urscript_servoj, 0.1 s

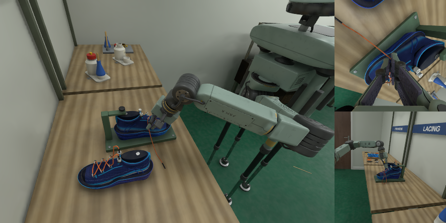R joints -58 105 77 103 65 72 -90, 749 -70 120, 20 -41 -89, 62 -64 44, 3. Torso joints 602. Base. Camera 960 341 577, -43 -64 -64, -87 48 10
servoj([-1.0085, 1.8371, 1.3446, 1.8003, 1.1293, 1.2600, -1.5712])
rq_move(249)
set_torso([0.602])
set_base([0.000, 0.000, 0.0000])

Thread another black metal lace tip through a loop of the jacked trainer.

servoj([-0.8322, 1.9407, 1.4047, 1.6272, 1.1453, 1.5271, -1.6163])
rq_move(255)
set_torso([0.604])
set_base([0.000, 0.000, -0.0001])
